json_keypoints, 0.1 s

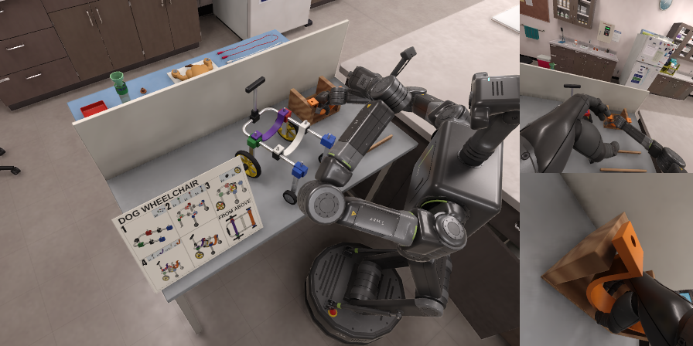R 494 -514 38, -17 -30 -94, 86 -50 0, 33, tips 15 22 124, 24 70 125, 6 70 125, -9 40 58, -21 39 53. L 314 -119 557, -20 -76 -62, -97 25 0, 48, tips 15 -15 124, 24 -79 125, 6 -79 126, -10 -40 66, -22 -39 60. Base. Camera 289 759 1179, 23 -55 -81, -90 -43 3
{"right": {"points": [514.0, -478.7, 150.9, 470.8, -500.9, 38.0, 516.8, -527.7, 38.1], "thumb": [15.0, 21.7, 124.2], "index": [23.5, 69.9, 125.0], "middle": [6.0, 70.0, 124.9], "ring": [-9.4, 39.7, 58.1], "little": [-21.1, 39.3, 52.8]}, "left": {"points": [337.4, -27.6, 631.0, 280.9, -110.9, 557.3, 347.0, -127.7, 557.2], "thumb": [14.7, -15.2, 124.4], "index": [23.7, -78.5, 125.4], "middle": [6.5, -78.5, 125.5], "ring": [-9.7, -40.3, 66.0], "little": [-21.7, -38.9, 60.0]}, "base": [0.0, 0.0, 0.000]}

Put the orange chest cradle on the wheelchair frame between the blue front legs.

{"right": {"points": [514.5, -478.4, 182.2, 477.6, -504.3, 69.4, 510.7, -523.6, 69.5], "thumb": [17.7, 49.5, 115.4], "index": [21.9, 55.1, 121.0], "middle": [5.5, 56.5, 120.3], "ring": [-9.5, 40.6, 56.7], "little": [-20.9, 40.1, 52.2]}, "left": {"points": [337.3, -27.3, 631.8, 280.7, -110.6, 558.2, 347.1, -127.5, 558.1], "thumb": [14.7, -14.7, 124.4], "index": [23.7, -78.7, 125.4], "middle": [6.5, -78.6, 125.5], "ring": [-9.7, -40.4, 66.1], "little": [-21.6, -38.9, 60.0]}, "base": [0.1, 0.1, 0.000]}
